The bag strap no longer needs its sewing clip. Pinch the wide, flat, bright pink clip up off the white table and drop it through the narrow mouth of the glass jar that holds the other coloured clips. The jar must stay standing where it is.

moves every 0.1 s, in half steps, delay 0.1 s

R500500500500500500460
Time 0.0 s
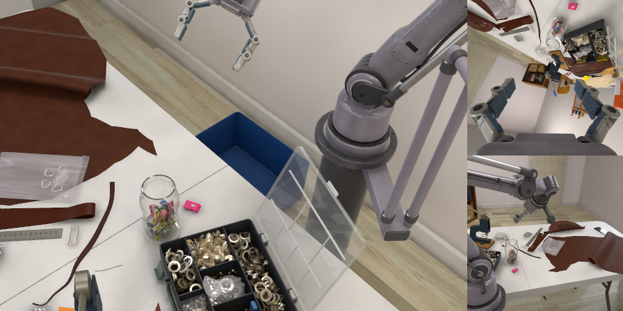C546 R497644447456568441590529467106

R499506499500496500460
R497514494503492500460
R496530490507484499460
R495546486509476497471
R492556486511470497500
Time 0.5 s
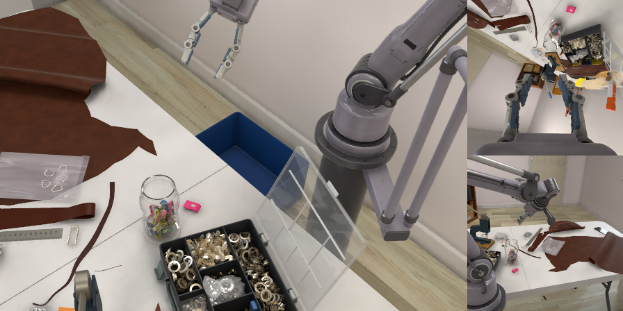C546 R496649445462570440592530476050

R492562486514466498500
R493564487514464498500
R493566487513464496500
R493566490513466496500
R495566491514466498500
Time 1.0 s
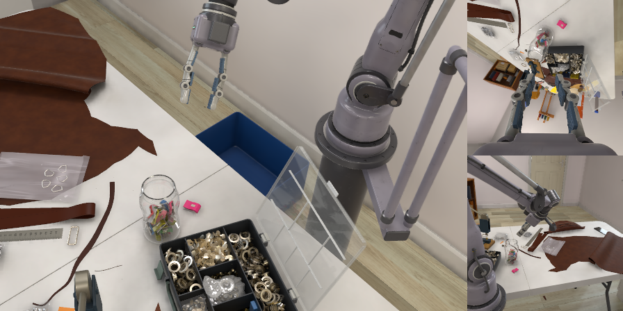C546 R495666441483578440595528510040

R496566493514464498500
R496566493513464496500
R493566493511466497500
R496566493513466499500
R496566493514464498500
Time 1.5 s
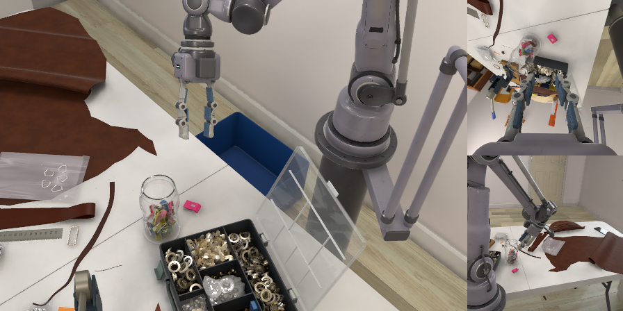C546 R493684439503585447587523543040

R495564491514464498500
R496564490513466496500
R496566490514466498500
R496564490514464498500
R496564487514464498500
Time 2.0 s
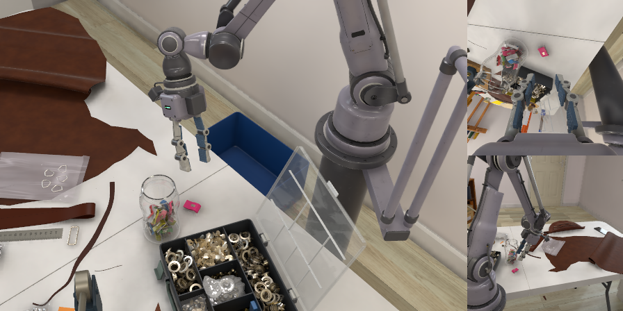C546 R492702437521590463568514572040

R498560486511468497500
R498552486509474497500
R497542489507484499500
R497532489
R499520493500498500500
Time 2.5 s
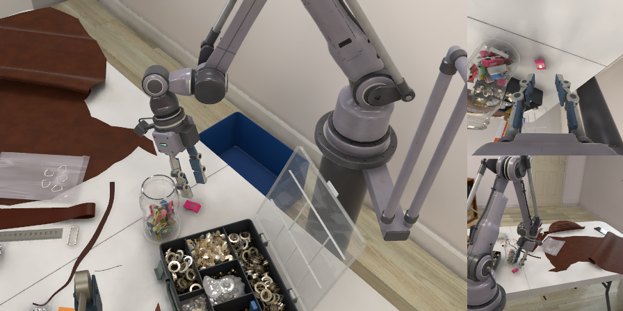C546 R492716433530593477550506586040

R499508496
hold
hold
R500500500
R500510497
R500520492
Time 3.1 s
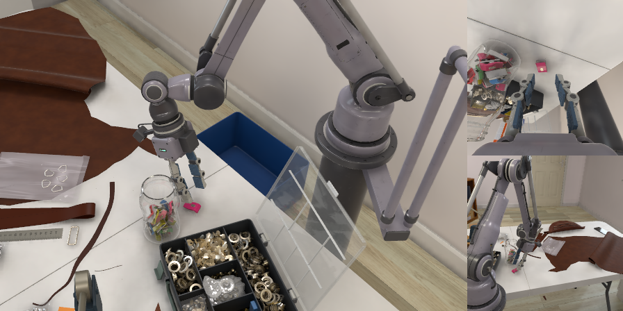C546 R492718433530592476550506587040

R500528489
R502530490501500501500
R503524494
R501514499
R500506500
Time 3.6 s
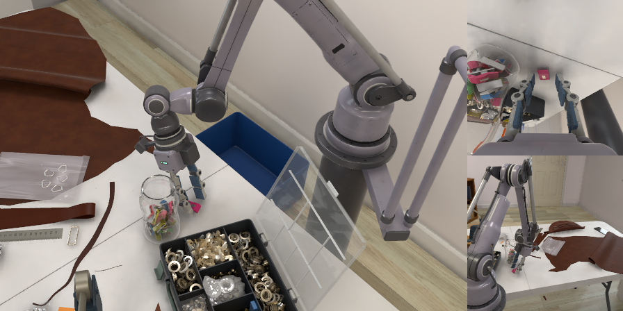C546 R492725430529593477550506587040

R500502500
hold
hold
R500500500500500500476
hold
hold
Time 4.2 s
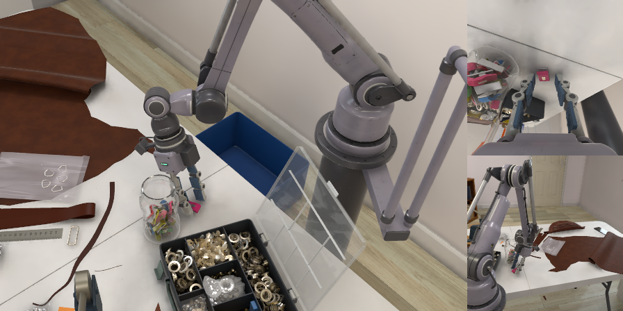C546 R492725430529593477550506587031

hold
hold
R500500500500500500495
hold
hold
R500482500
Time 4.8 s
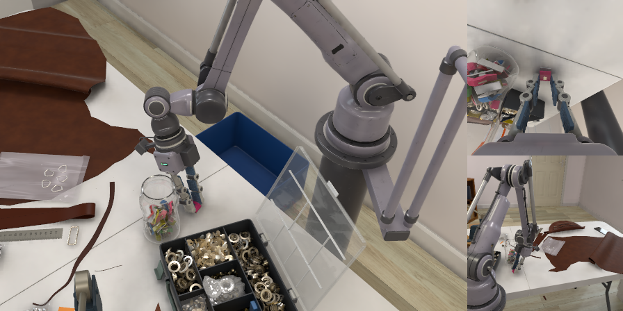C546 R492725430529593477550506587020

R500464500501500501500
R500452500505498511500
R499446499509494524500
R497440497512490533500
R497438497513490534500
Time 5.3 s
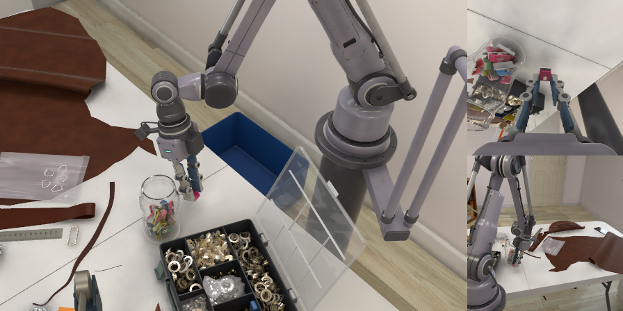C546 R492714430519597482546507588020

R496436496513490534500
R494438494515490536500
R493438493515490536500
R492438491515490536500
R490438487515490536500
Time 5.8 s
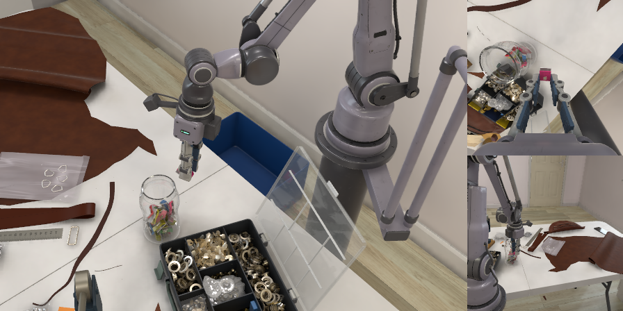C546 R490697429488599496535508594020

R488440481513490534500
R485444473513492534500
R481454466515492536500
R476476457515490536500
R473500451513490534500
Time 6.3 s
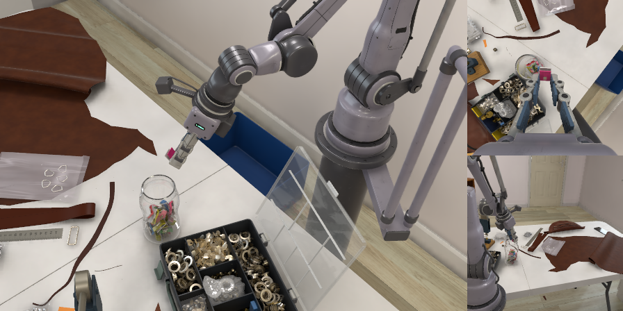C546 R486683422457590506524505597020

R476520457512490530500
R484532468511492526500
R489532480
R495528489501498504500
R499516496500500500500
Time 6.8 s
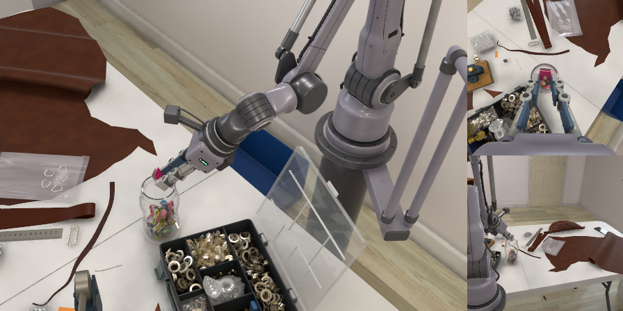C546 R482689413438578510517501599020

hold
hold
R500500500501500499514
hold
R500500500500500500500
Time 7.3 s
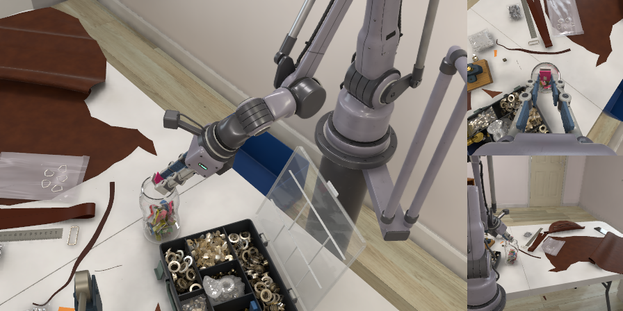C546 R482690413438578510517500599022

hold
hold
hold
R501490499500500500536
R504474499
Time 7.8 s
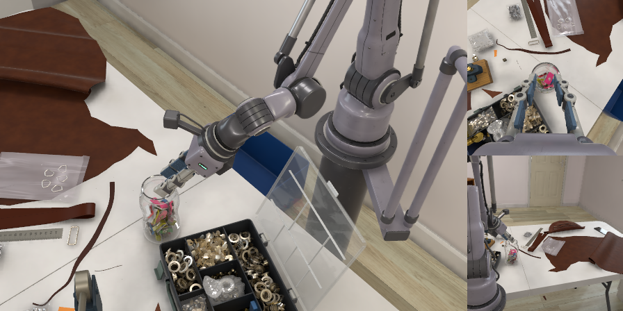C546 R482690413438578510517500599034

R513454499
R524438496
R533432494
R536436494
R530452496
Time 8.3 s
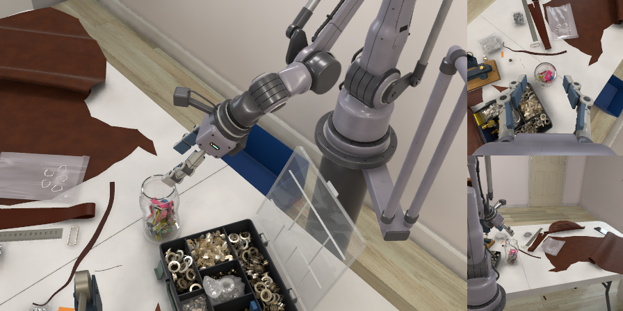C546 R487675412438578510517500599070

R520470498
R510486499
R504496499
hold
hold
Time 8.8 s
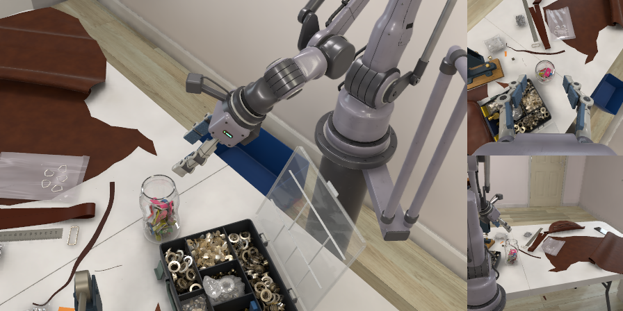C546 R491670412438578510517500599070

hold
hold
hold
hold
hold
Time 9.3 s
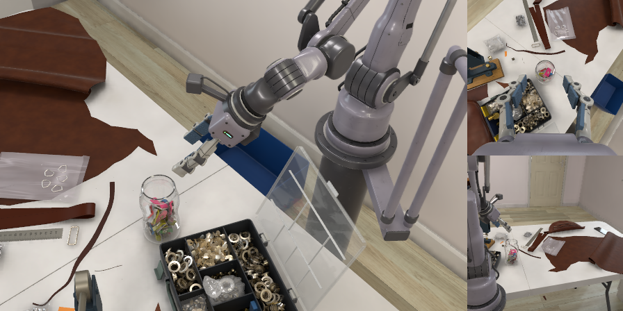C546 R491670412438578510517500599070

hold
hold
hold
hold
hold
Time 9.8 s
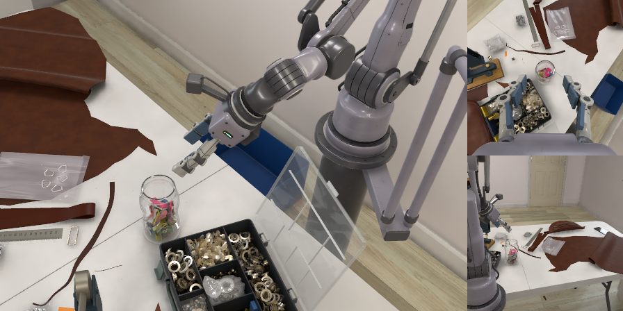C546 R491670412438578510517500599070

done
